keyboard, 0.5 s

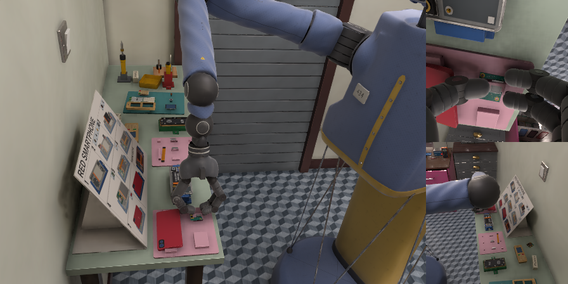R 9 783 780, 4 95 -30, 97 4 25, 16, tips 0 -20 158, 15 18 160, -15 18 160. Camera 800, 4 56 83, 100 -7 0

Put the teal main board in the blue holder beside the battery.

> a1 f4 s2 x1
